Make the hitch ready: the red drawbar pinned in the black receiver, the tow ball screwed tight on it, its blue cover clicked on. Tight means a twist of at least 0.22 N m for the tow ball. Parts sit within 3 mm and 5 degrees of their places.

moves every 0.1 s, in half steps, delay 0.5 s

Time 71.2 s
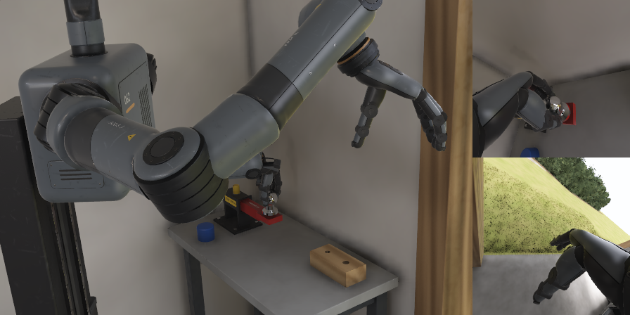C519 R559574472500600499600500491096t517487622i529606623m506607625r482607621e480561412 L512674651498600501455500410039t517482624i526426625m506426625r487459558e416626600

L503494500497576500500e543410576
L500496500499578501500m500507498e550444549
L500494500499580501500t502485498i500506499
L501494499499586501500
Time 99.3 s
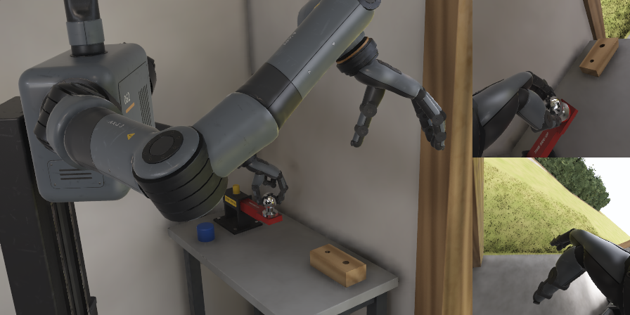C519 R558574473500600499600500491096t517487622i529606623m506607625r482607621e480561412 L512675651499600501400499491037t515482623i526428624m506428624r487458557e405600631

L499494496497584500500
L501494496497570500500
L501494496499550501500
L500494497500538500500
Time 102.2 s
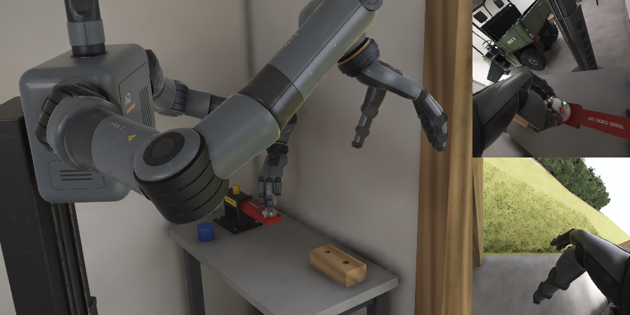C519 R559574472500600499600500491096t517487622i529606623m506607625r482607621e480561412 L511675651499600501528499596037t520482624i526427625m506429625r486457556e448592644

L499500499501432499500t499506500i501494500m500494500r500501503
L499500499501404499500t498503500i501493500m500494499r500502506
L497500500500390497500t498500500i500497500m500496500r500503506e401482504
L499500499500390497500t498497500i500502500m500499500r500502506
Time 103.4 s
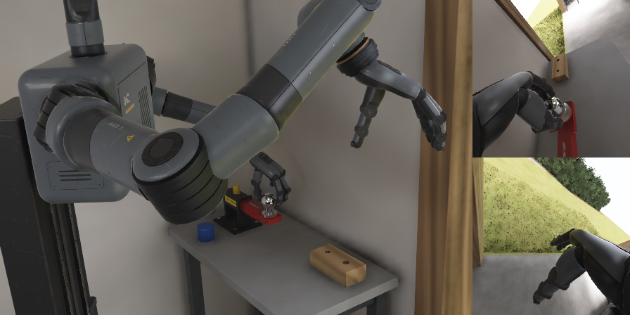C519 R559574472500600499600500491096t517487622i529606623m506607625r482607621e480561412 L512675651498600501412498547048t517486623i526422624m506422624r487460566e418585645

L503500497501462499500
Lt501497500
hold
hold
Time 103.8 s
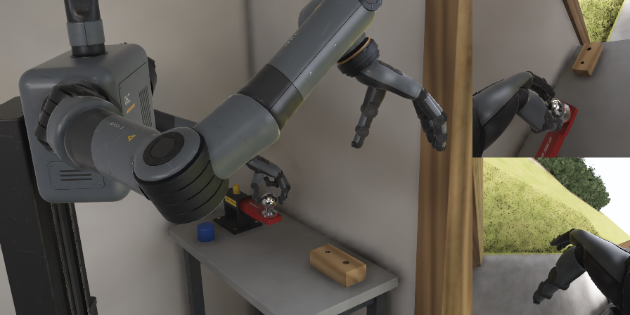C519 R559574472500600499600500491096t517487622i529606623m506607625r482607621e480561412 L512675651499600500400499494048t516487623i526422624m506422624r487460566e407593637

L501502501501502501500t501499500i500503500m500504500
L501502499501506501500i500504500m500505500
L501502499500514500500i500504500m500505500
L500502500500522500500t500499500i500504500m500505500
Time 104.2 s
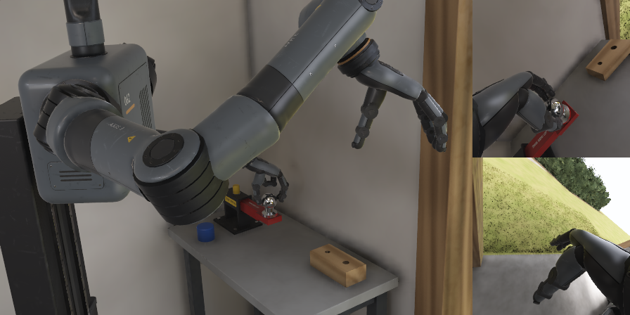C519 R559574472500600500600500491096t517487622i529606623m506607625r482607621e480561412 L512674651500600501404500471047t516486623i526422624m506422624r487460566e404606625

L501500501500530500500i500504500m500500501
L501500501500534500500i500504500m500499500
L500500500500536500500i500504500
L500500500500538500500t500491500i500502500m500505499
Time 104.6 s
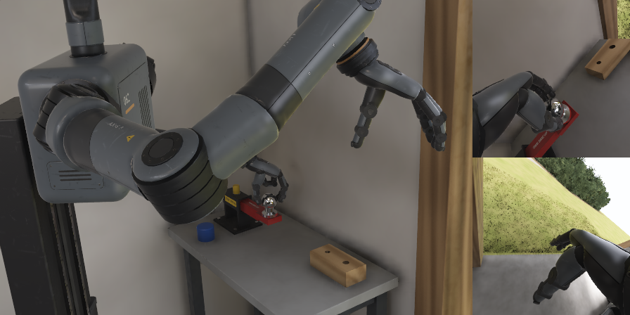C519 R558574472500600499600500491096t517487622i529606623m506607625r482607621e480561412 L512674651499600501404499473045t517486623i526424624m506425624r487460566e404605626

L501500501499538501500t501474495i499510498m500513496r500499498
L501500501499538501500t503458488i499518495m500520493r500500497e539440541
L501500501500538500500t503455484i498521493m500521492
L503498500500538500500t501454483i498523492m500522491r500500497
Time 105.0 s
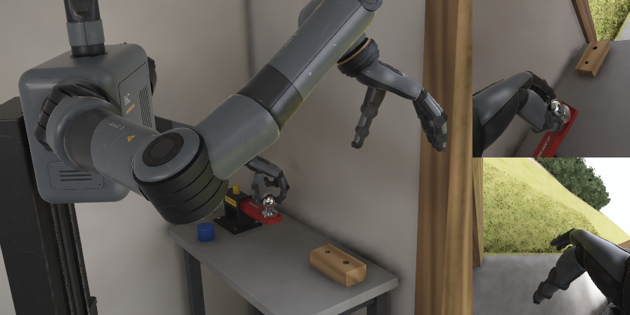C519 R559574472500600500600500491096t517487622i529606623m506607625r482607621e480561412 L512674651499600501400499493043t518487624i526428624m506427625r487460566e406596634

L503498500499538501500t499455483r500500497
L501498499500538500500t498455483i498524492r500500497
L501498499500530500500t497455483r500500497
L501498499500522500500
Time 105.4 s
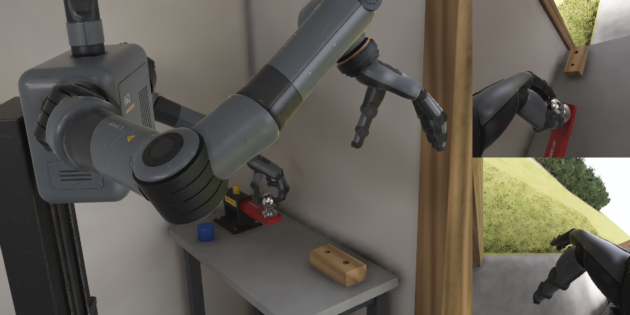C519 R559574472500600499600500491096t517487622i529606623m506607625r482607621e480561412 L512675651499600501403499524038t521484624i526429625m506429624r487460564e412583644

L500500500500496500500t494455483r500499497
hold
hold
Lt494455483r500499499
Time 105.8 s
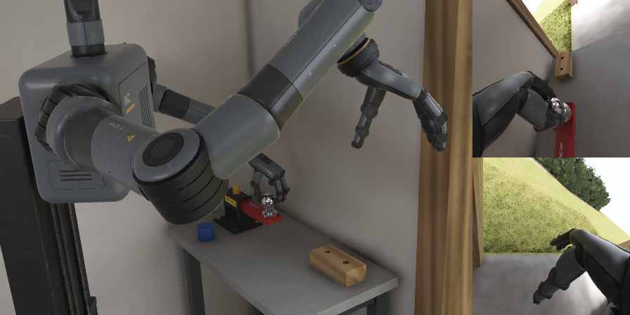C519 R559574472500600499600500491096t517487622i529606623m506607625r482607621e480561412 L512675651499600502412498547037t524483624i526429625m506430624r487460561e418581646

hold
Lt497469492i499516496m500514495
L500498500t498493499i500504499m500504499
Lt500501500i500499500m500499500r500501501
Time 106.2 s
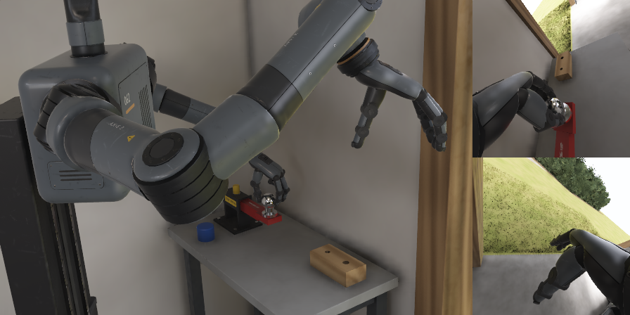C519 R559574472500600499600500491096t517487622i529606623m506607625r482607621e480561412 L512675651499600502411498546037t523483624i526429625m506430624r487459558e418581646

L500498500t499501500i500499500m500499500
L500490500500500500500t499501500i500499500m500498500
L499470499500490500500t500501500i500498500m500498500
L492452500499480499500t498504500i501494500m500493500r500500502
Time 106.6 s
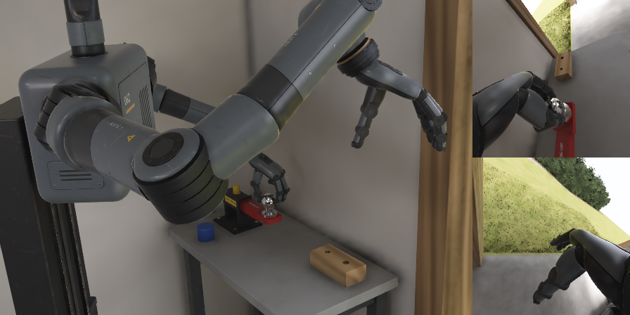C519 R559574472500600499600500491096t517487622i529606623m506607625r482607621e480561412 L512675651499600502411498546037t523484624i526429625m506430624r487458557e418581646

L475442506500472497500t496507500i501489500m500488500r500501505
L455446512499468499500t495509500i501487500m500486500r500501506e431466482
L432468520499464499500t496506500r500500506e409516456
L418490529499462499500t497503500r500500504e398554430
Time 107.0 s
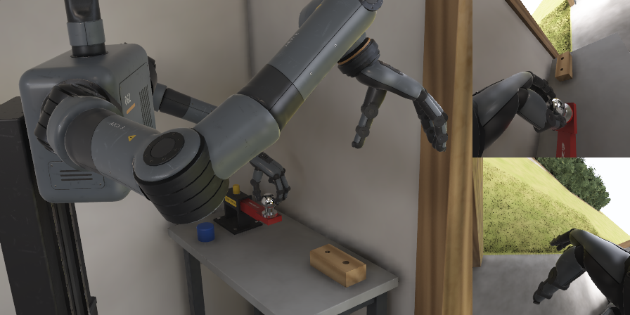C519 R559574472500600499600500491096t517487622i529606623m506607625r482607621e480561412 L512673651499600502411498545043t523487624i526427625m506428625r487459558e418580646

L411500530500462500500e404566415
L411504530500464500500r500500501e417566405
L413504529500464500500r500500501e434566399
L414506528500464500500t500499500e450568392
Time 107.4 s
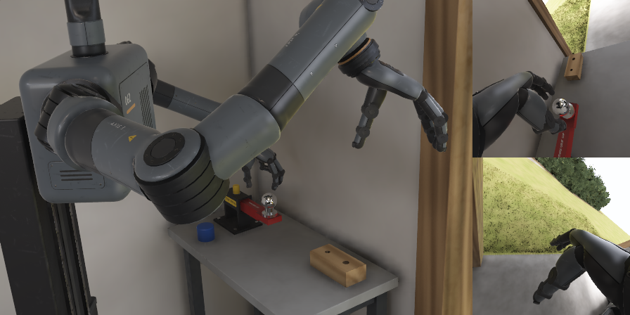C519 R559574472500600499600500491096t517487622i529606623m506607625r482607621e480561412 L505662653499600501403499526063t519494624i527415625m506414625r487460563e408572645

L415508526500464500500e468568390
L418518526499466501500e486566394
L422540525499470501500e505562409
L437564519499478501500e509544439
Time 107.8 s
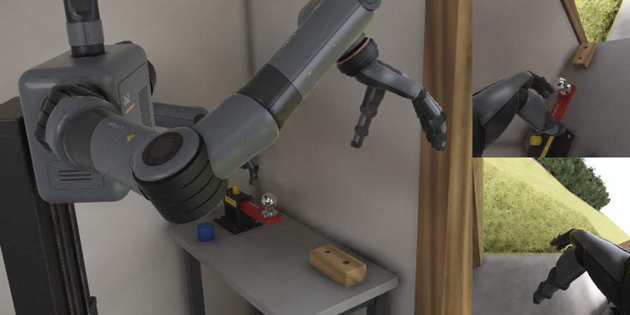C519 R559574472500600499600500491096t517487622i529606623m506607625r482607621e480561412 L487661660500600501400500498067t517496624i527412625m506412625r487460566e387584628

L462584513500488500500e514530472
L485594507e521526493
L494590503e525526500
L500576500e524524501
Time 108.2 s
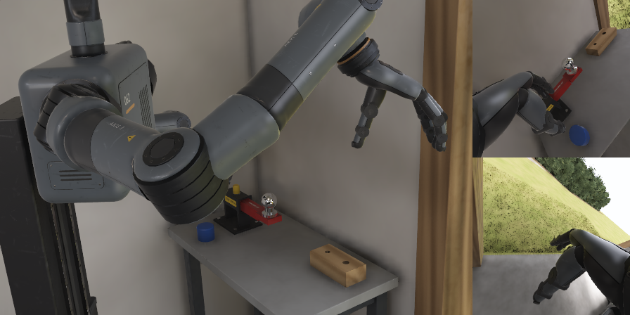C519 R559574472500600500600500491096t517487622i529606623m506607625r482607621e480561412 L469664665500600500404501472067t517495624i527412625m506412625r487460567e380598605

L501556499
L500536500
L499518499
hold
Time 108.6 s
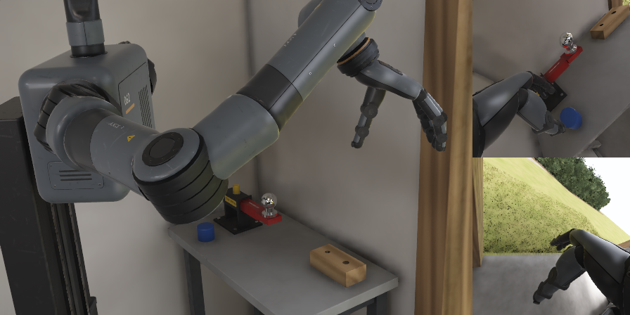C519 R559574472500600499600500491096t517487622i529606623m506607625r482607621e480561412 L462682668501600500406501465067t517495624i527412625m506412625r487460567e383606597

hold
hold
hold
hold
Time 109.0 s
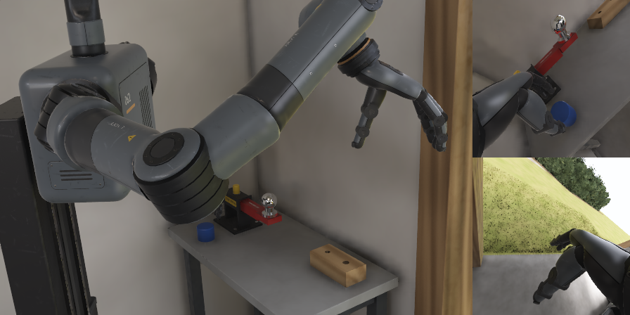C519 R559574472500600499600500491096t517487622i529606623m506607625r482607621e480561412 L462693668501600500406501465067t517495624i527412625m506412625r487460567e387610598

L499500501
L499502501
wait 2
L500516500
L500532500
L500542500
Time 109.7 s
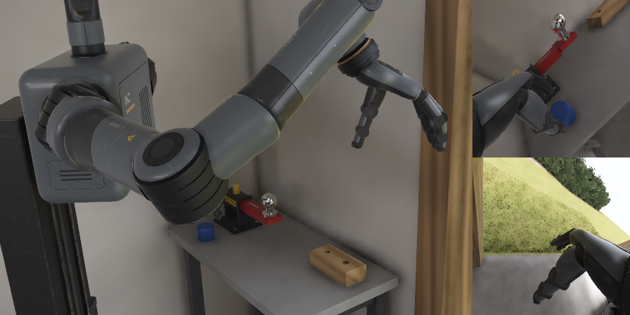C519 R559574472500600499600500491096t517487622i529606623m506607625r482607621e480561412 L461693668501600500406501465067t517495624i527412625m506412625r487460567e387611598

L501542501
L500534500
L500524500
L500514500
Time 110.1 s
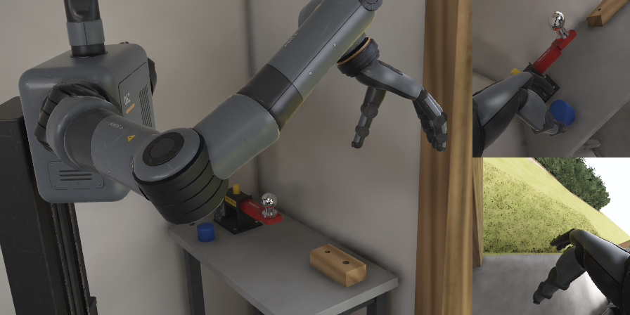C519 R559574472500600499600500491096t517487622i529606623m506607625r482607621e480561412 L461696668501600500406501465067t517495624i527412625m506412625r487460567e388611598

hold
hold
hold
Lt500496500i500504500m500505500
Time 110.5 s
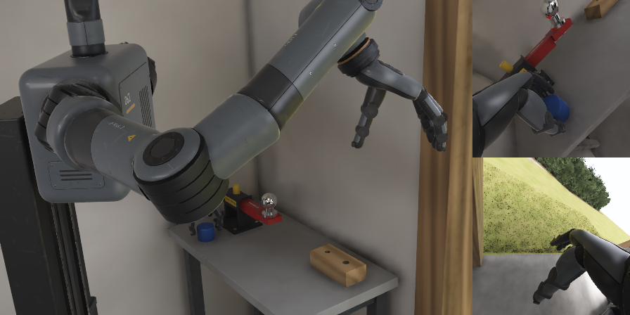C519 R559574472500600499600500491096t517487622i529606623m506607625r482607621e480561412 L461704668501600500406501465067t517495624i527412625m506412625r487460567e391613599

hold
Li500504500m500505500
Lt499497500i500504500m500505500
Lt499497500i500505500m500505500
Lt500497500i500505500m500505500
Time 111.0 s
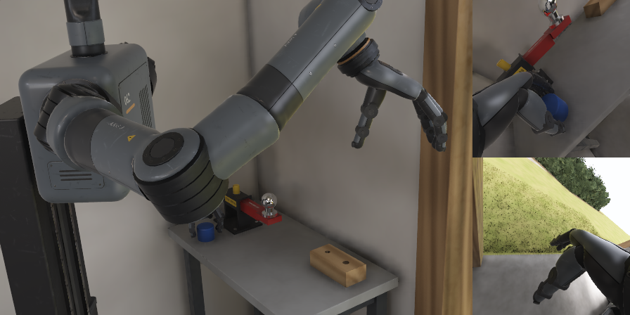C519 R559574472500600499600500491096t517487622i529606623m506607625r482607621e480561412 L462705668501600500406501465066t517495624i527412625m506412625r487460567e392614600

Lt500497500i500505500m500505500
Lt500496500i500505500m500506500
Lt500501500i500505500m500500499
Lt500500499i500501500m500501500
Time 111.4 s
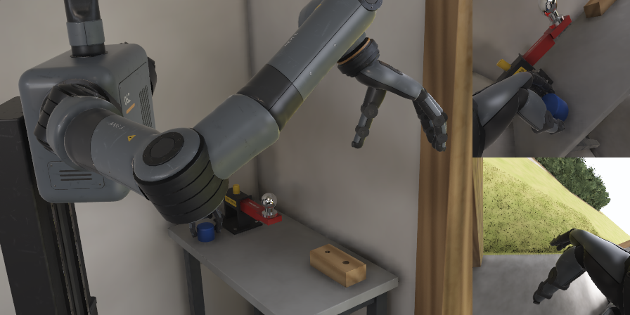C519 R559574472500600499600500491096t517487622i529606623m506607625r482607621e480561412 L462705668501600500406501465056t517491624i527418625m506419625r487460567e392614599

Lt501482498i499507499m500509498r500500499
Lt503464492i499515496m500517495r500500497
Lt504454486i498522494m500522492
Lm500522492r500500497
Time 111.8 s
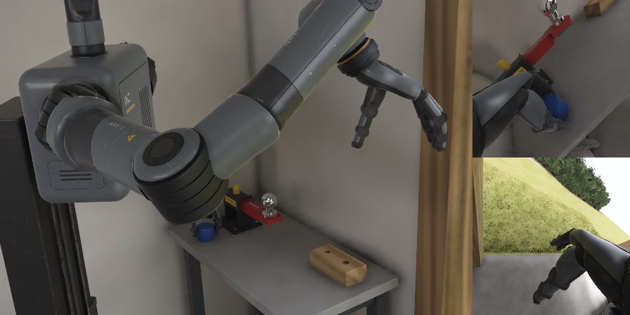C519 R559574472500600499600500491096t517487622i529606623m506607625r482607621e480561412 L462705668501600500406501465050t517489624i526423625m506423625r487460567e392614599

L500490500t505455485i498524494m500525491r500500497
L500472500r500500497
L499450499r500500497
L500428497
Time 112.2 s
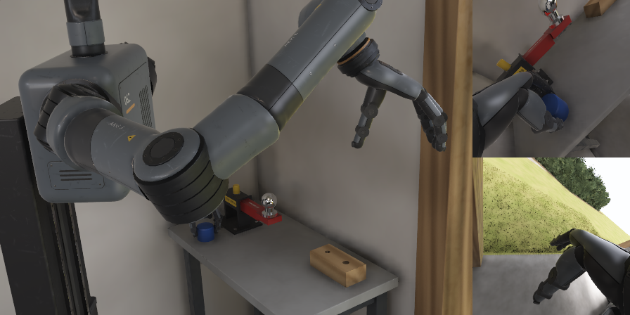C519 R559574472500600499600500491096t517487622i529606623m506607625r482607621e480561412 L462705668501600500406501465046t517487623i526425625m506424625r487460565e392614599

L500410500r500499497
L500400500e469472492
L503394500e472472495
L507392499t506455485r500499499
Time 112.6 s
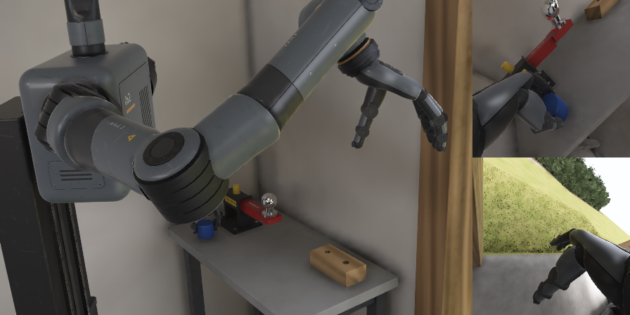C519 R559574472500600499600500491096t517487622i529606623m506607625r482607621e480561412 L462701668501600500406501465045t516486623i526425625m506424625r487460561e391613599

L525402491
L554420483
L580446475
L597474469
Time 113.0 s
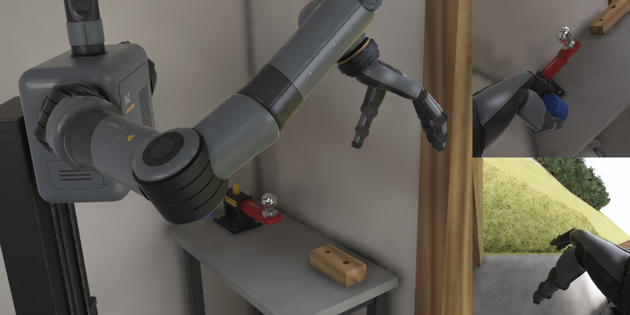C519 R559574472500600499600500491096t517487622i529606623m506607625r482607621e480561412 L462684668500600500406501465045t516486623i526425625m506424625r487459558e384608597

L603494467r500499499
L606500467
L600500467
L596498468500500500500
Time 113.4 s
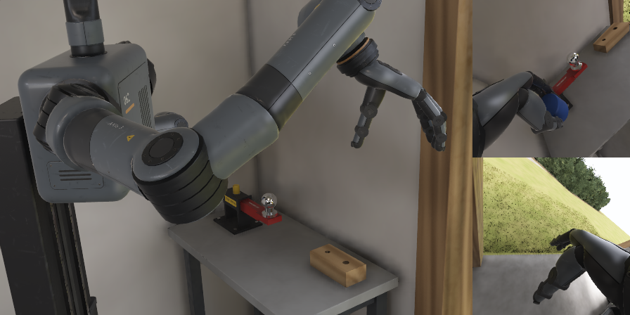C519 R558574472500600499600500491096t517487622i529606623m506607625r482607621e480561412 L469662665501600501406501465045t516486624i526425625m506424625r487458557e381604598

L586500470
L573506474
L554512483
L534518488
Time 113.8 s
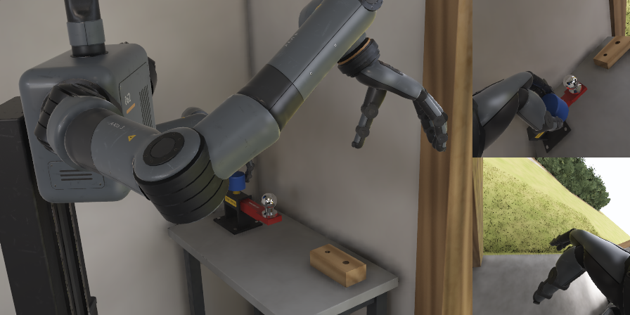C519 R559574472500600499600500491096t517487622i529606623m506607625r482607621e480561412 L492660658500600500406500465045t516486624i526425625m506424625r486457556e391612603

L517516494
hold
hold
hold
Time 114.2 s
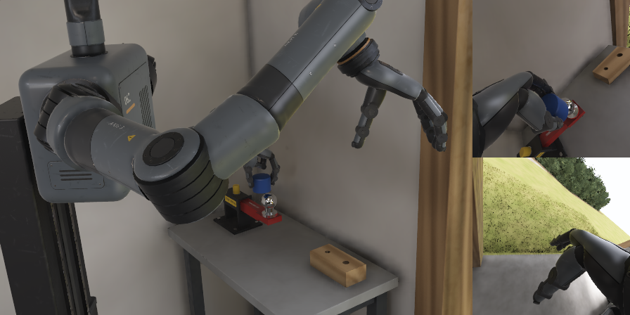C519 R559574472500600499600500491096t517487622i529606623m506607625r482607621e480561412 L509661652500600500406500465045t516486624i526425625m506424625r486457556e404619607

hold
hold
L500506497
L500514497503500500500
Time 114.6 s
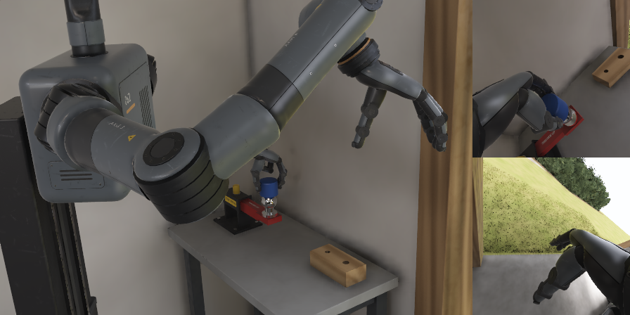C519 R559574472500600499600500491096t517487622i529606623m506607625r482607621e480561412 L512663651500600500406500465045t516486624i526425625m506424625r486457556e408621607

L499524499
L500530500
L500532500
L500530500
L500526500
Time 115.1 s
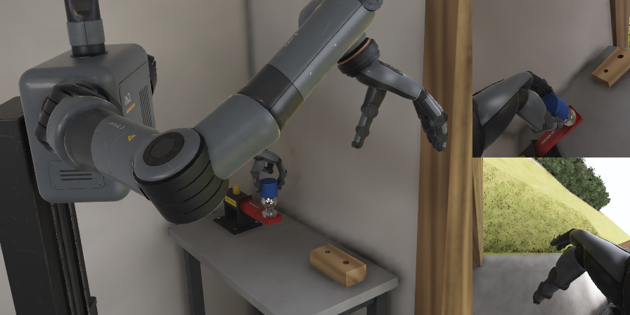C519 R559574472500600499600500491096t517487622i529606623m506607625r482607621e480561412 L512664651500600500406500465045t516486624i526425625m506424625r486457556e408621606

L500522500
L499520499
L497522500
L497526500
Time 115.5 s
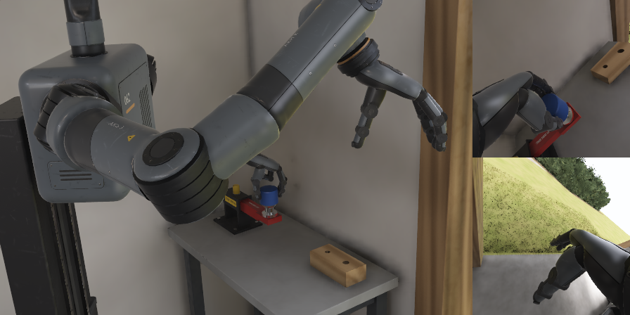C519 R559574472500600499600500491096t517487622i529606623m506607625r482607621e480561412 L512670651500600501406501465045t516486624i526425625m506424625r486457556e409622605

L499528501
L499528501
hold
L497516500
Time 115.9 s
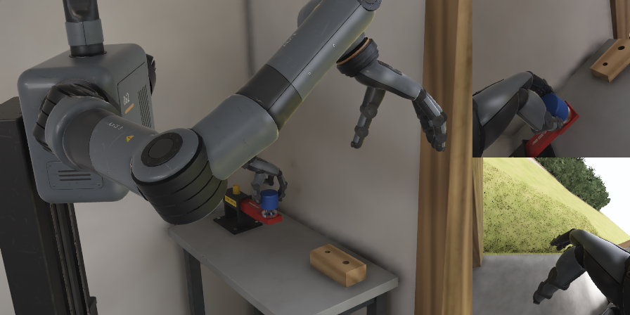C519 R558574472500600500600500491096t517487622i529606623m506607625r482607621e480561412 L512673651501600502406502465045t516487624i526425625m506424624r486457556e409622604

L497506500
L496498504
L493490507
hold
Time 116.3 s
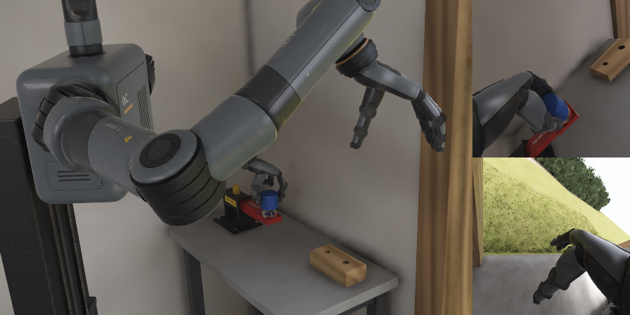C519 R558574471501600500600499491096t517487622i529606623m506607625r482607621e480561412 L512674651501600502406502465045t516487623i526426625m506425624r486457556e410623604

hold
hold
L494490506
hold
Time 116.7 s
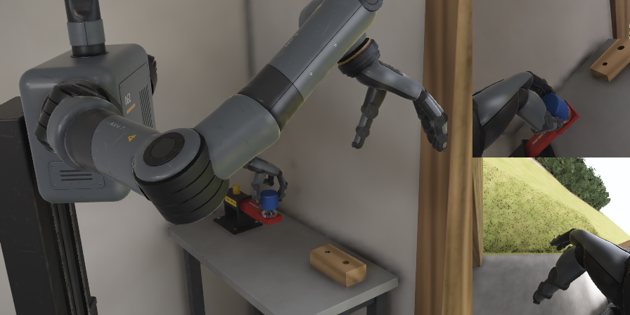C519 R559574472500600499600500491096t517487622i529606623m506607625r482607621e480561412 L512673651500600501406501465045t517487624i526425625m506425624r486457556e409622604

R497500500
L494492506t502464491i499518495m500518494
L494494506t501487499i500506499m500506499
L494496506t500501500i500499500m500499500
R496498501 L494498506t500501500i500499500m500499500
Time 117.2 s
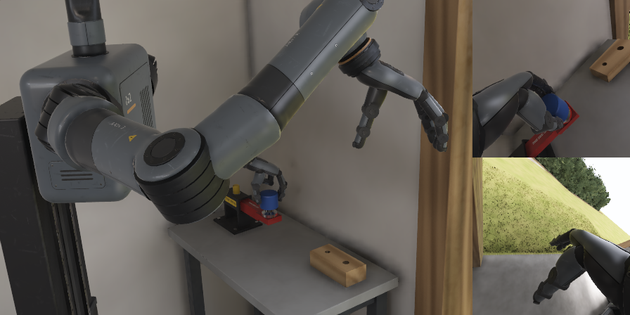C519 R559574472500600499600500491096t517487622i529606623m506607625r482607621e480561412 L512673651500600501406501465045t517487624i526425625m506424625r486457556e409622604

Lt500502500i500499500m500499500
R497498500 L496498504t500502500i500499500m500499500
L497494503t500505500i500497500m500495500r500501502
L499480501t500507499i501491499m500489499r500501505
L497462500t500510499i502484499m500486499r500503506
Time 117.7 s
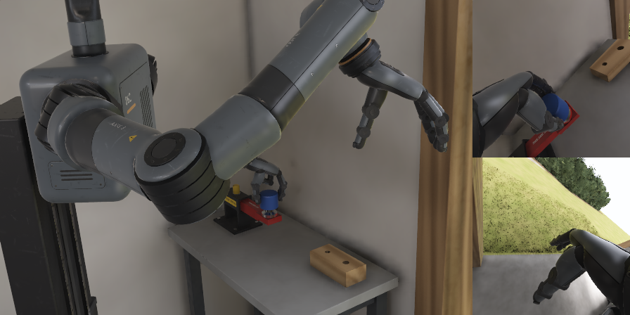C519 R559574472500600500600500491096t517487622i529606623m506607625r482607621e480561412 L512673651501600501406501465049t517489624i526423625m506422625r486457556e409622604

L499440499t500507500i501488500m500491500r500502506
L497426497t500503500i500495500m500496500r500501505
R499500499 L494416492i500501500r500500504e493492513
L490414487t500499500i500502500
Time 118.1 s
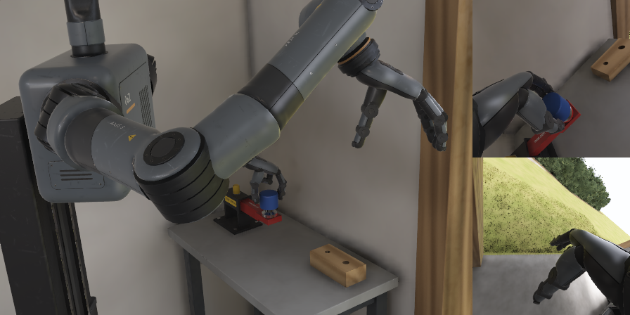C519 R559574472500600499600500491096t517487622i529606623m506607625r482607621e480561412 L511672652500600501406501465057t517492624i527419625m506419625r487458557e408622604

R500500500 L483424483
L479438482
L480454483
L487468487
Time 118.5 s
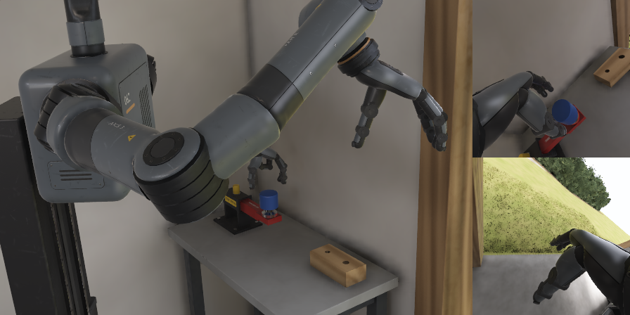C519 R559574472500600499600500491096t517487622i529606623m506607625r482607621e480561412 L511659651500600502407501465076t517500623i528406625m506408625r487460565e407620607

L494482494
L500494497
hold
hold
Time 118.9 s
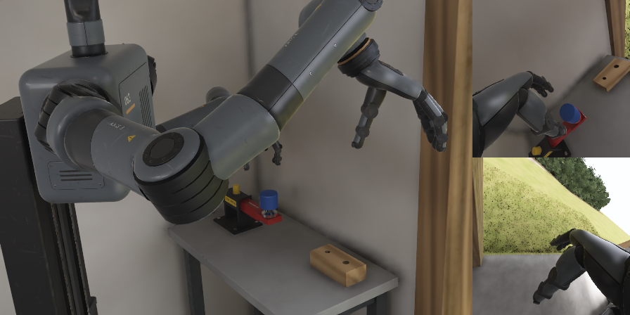C519 R559574472500600499600500491096t517487622i529606623m506607625r482607621e480561412 L508645648500600502406501465075t517499623i528407625m506408624r487460566e404618608

hold
hold
hold
hold
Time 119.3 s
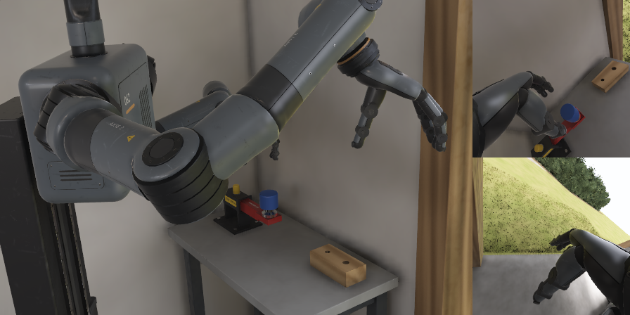C519 R559574472500600499600500491096t517487622i529606623m506607625r482607621e480561412 L506640646500600502406501465075t517499623i528407625m506408624r487460566e403617608

hold
hold
hold
hold
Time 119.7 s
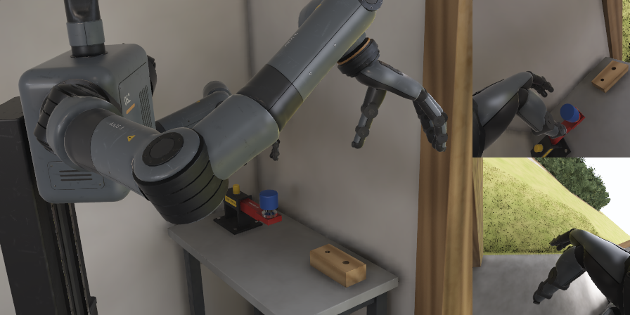C519 R559574472500600499600500491096t517487622i529606623m506607625r482607621e480561412 L506640646500600501406501465075t517499623i528407625m506408624r487460566e403617608

hold
hold
hold
hold
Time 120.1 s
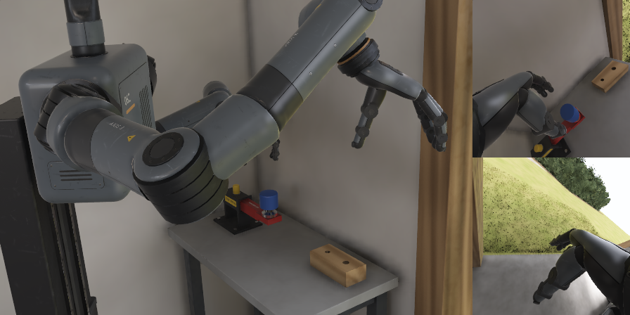C519 R559574472500600499600500491096t517487622i529606623m506607625r482607621e480561412 L506640646500600501406501465075t517499623i528407625m506408624r487460566e403617608

done
